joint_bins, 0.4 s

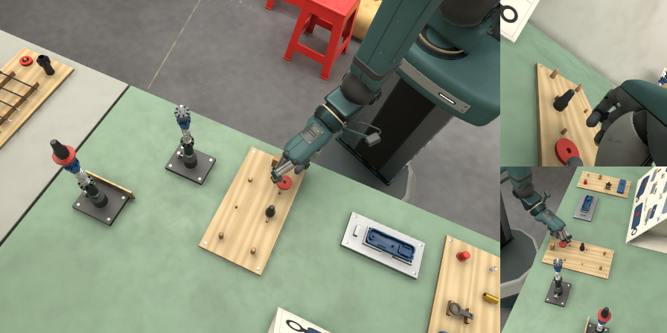R joints 3 32 143 -53 3, 515 -6 30, 34 2 -94, 94 -9 34, 26, tips 16 18 107, 16 76 108, 6 43 74. Torso joints 587. Camera 831 161 718, -35 -30 -89, -75 66 7

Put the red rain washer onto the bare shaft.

128 117 108 201 132 69 128 128 128 128 128 128 128 128 128 128
